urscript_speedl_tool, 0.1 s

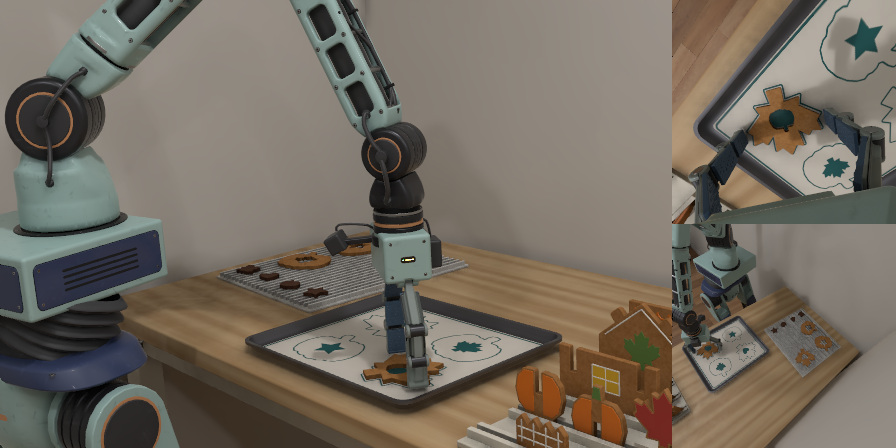R 59 477 1227, 0 100 0, -15 0 99, 118. Base. Camera 1335, -2 23 97, 100 7 0

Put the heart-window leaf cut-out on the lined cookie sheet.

speedl(in_tool([0.002, 0.000, -0.037, 0.00, 0.00, 0.00]), a=5)
rq_move(36)
set_base([0.000, 0.000, 0.00])
